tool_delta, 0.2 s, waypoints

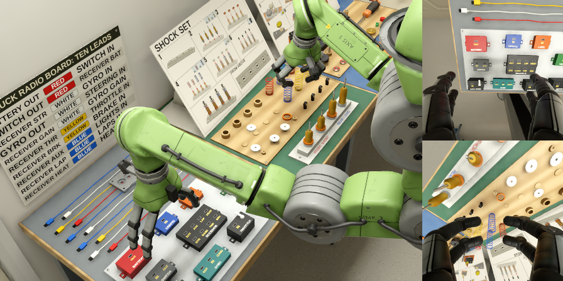R 170 782 1048, -6 97 25, -97 1 -25, 34, tips 18 -25 131, 18 25 131, -18 24 131, -18 -25 131. L -157 759 567, 0 100 0, 61 0 79, 126, tips 18 74 147, 18 -74 147, -18 -74 147, -18 74 147. Base. Camera 910, -6 69 72, 100 8 0

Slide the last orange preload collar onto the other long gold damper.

R500525546496500487501t500499500i500500500m500500500r500501500 L499500500500500500500 B500500500
